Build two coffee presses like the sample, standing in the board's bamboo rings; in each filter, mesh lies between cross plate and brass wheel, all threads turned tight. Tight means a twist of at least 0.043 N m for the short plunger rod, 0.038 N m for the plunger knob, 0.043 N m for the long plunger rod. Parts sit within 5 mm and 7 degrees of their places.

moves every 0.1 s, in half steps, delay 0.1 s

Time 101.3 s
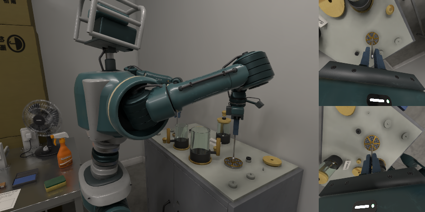C513 R578584445501600501447501415005e557509374 L522588530501600500403501523014e450521548

R498508501501612502500e494482509 L501500502500390500500e501488497
R497506499501612502500e492480510 L501500502502390499500
R498506501501604502500 L500498500502398499500
R498506501501566502500 L500500500500436500500
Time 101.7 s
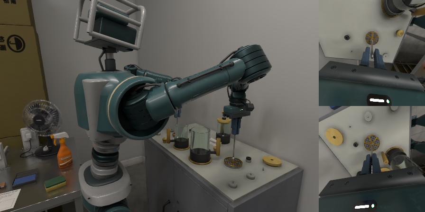C513 R578584445500600501402501478005e556505376 L522588530501600501416502446014e451519547

L500500500498476501500
R500506500500504500500
L500500500500500500486
hold
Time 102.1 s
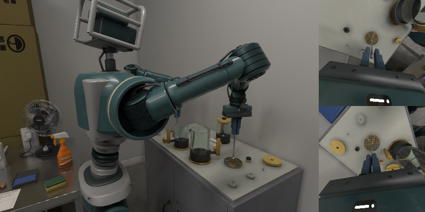C513 R578584445500600501401500489005e555505376 L522588530501600500422501437006e451519547

hold
hold
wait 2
R500506500500502500510 L501504502
R500506500500494500509 L501506502500508500500
